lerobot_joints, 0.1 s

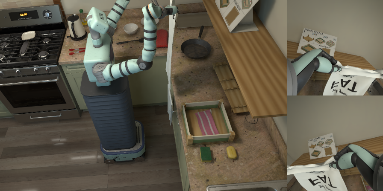R joints 104 37 -3 72 101 -123 125, 483 -99 1697, 22 87 -45, 97 -25 0, 0, tips 13 34 105, 18 42 105, 4 40 106. L joints 125 63 -64 72 126 -77 110, 481 105 1697, 23 -86 -45, -97 -25 0, 0, tips 14 -35 105, 19 -43 106, 5 -40 105. Torso joints 421. Base. Camera 304 -1347 2421, -2 65 -76, 100 -5 -7
{"right_j1.pos": 104.0, "right_j2.pos": 36.8, "right_j3.pos": -2.8, "right_j4.pos": 71.7, "right_j5.pos": 100.7, "right_j6.pos": -123.0, "right_j7.pos": 124.6, "right_grip.pos": 0, "right_thumb_x.pos": 12.8, "right_thumb_y.pos": 34.0, "right_thumb_z.pos": 105.2, "right_index_x.pos": 18.2, "right_index_y.pos": 41.6, "right_index_z.pos": 105.3, "right_middle_x.pos": 4.0, "right_middle_y.pos": 39.6, "right_middle_z.pos": 105.7, "left_j1.pos": 125.2, "left_j2.pos": 63.1, "left_j3.pos": -64.2, "left_j4.pos": 72.4, "left_j5.pos": 125.8, "left_j6.pos": -77.2, "left_j7.pos": 109.8, "left_grip.pos": 0, "left_thumb_x.pos": 13.9, "left_thumb_y.pos": -35.0, "left_thumb_z.pos": 105.5, "left_index_x.pos": 19.1, "left_index_y.pos": -43.4, "left_index_z.pos": 105.9, "left_middle_x.pos": 4.7, "left_middle_y.pos": -40.2, "left_middle_z.pos": 105.4, "t1.pos": 420.6, "forward.pos": 0.0, "left.pos": 0.0, "turn_left.pos": 0.0}

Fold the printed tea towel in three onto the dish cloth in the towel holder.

{"right_j1.pos": 104.0, "right_j2.pos": 36.8, "right_j3.pos": -2.8, "right_j4.pos": 71.7, "right_j5.pos": 100.7, "right_j6.pos": -123.0, "right_j7.pos": 124.6, "right_grip.pos": 0, "right_thumb_x.pos": 16.3, "right_thumb_y.pos": 61.2, "right_thumb_z.pos": 92.1, "right_index_x.pos": 15.8, "right_index_y.pos": 23.0, "right_index_z.pos": 96.5, "right_middle_x.pos": 4.2, "right_middle_y.pos": 29.6, "right_middle_z.pos": 99.7, "left_j1.pos": 125.2, "left_j2.pos": 63.1, "left_j3.pos": -64.2, "left_j4.pos": 72.5, "left_j5.pos": 125.8, "left_j6.pos": -77.2, "left_j7.pos": 109.7, "left_grip.pos": 0, "left_thumb_x.pos": 16.1, "left_thumb_y.pos": -62.5, "left_thumb_z.pos": 92.6, "left_index_x.pos": 15.4, "left_index_y.pos": -25.3, "left_index_z.pos": 97.2, "left_middle_x.pos": 4.2, "left_middle_y.pos": -32.1, "left_middle_z.pos": 100.8, "t1.pos": 420.6, "forward.pos": 18.5, "left.pos": -39.7, "turn_left.pos": 0.1}
